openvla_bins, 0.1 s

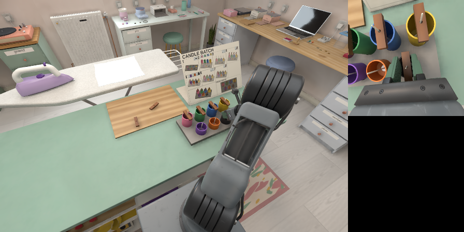R 282 -12 838, -28 9 96, 90 -32 29, 26. Base. Head -26 48. Camera 687, 0 -67 -74

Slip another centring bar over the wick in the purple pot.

127 122 121 128 128 128 88 128 128 128 128 128
